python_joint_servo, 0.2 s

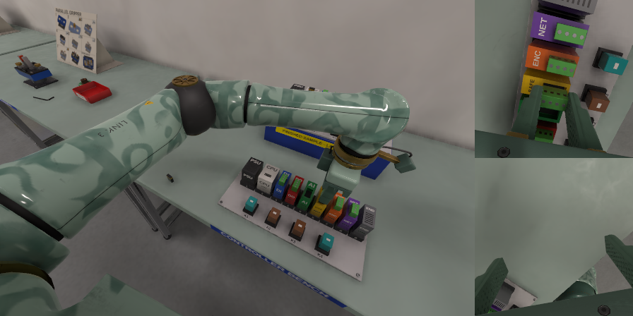R joints 124 73 -97 92 149 -136 115, 452 -469 251, 0 0 -100, -70 -71 0, 110. L joints 96 -1 -89 79 123 -112 19, 463 -70 103, 0 2 -100, -99 14 0, 27. Torso joints 296. Base. Head 22 47. Camera 157 30 482, 64 26 -73, 37 -93 0
right.servo_j([2.163, 1.281, -1.689, 1.603, 2.605, -2.377, 2.012])
right.gripper.move(0.110)
left.servo_j([1.675, -0.021, -1.549, 1.386, 2.148, -1.951, 0.326])
left.gripper.move(0.027)
torso.move(0.296)
base.move(0.000, 0.000, 0.000)
head.move(0.381, 0.813)

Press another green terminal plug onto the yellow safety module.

left.servo_j([1.660, -0.025, -1.558, 1.382, 2.126, -1.941, 0.324])
left.gripper.move(0.000)
